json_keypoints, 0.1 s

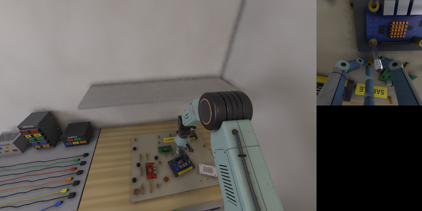R 528 -33 32, 0 0 -100, 28 96 0, 12, tips 0 -13 147, 13 7 147, -12 7 147. Base. Camera 56 195 734, 81 -14 -56, -17 -99 0
{"arm": {"points": [527.7, -32.7, 151.6, 523.6, -47.8, 31.6, 532.4, -17.2, 31.6], "thumb": [0.0, -12.9, 146.8], "index": [12.6, 7.1, 146.7], "middle": [-12.5, 7.2, 146.8]}, "base": [0.0, 0.0, 0.000]}

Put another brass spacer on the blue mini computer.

{"arm": {"points": [527.8, -32.7, 151.6, 524.1, -46.1, 31.6, 531.9, -18.9, 31.6], "thumb": [0.0, -10.7, 146.7], "index": [9.6, 5.6, 145.2], "middle": [-9.5, 5.7, 145.3]}, "base": [-0.1, 0.1, 0.000]}
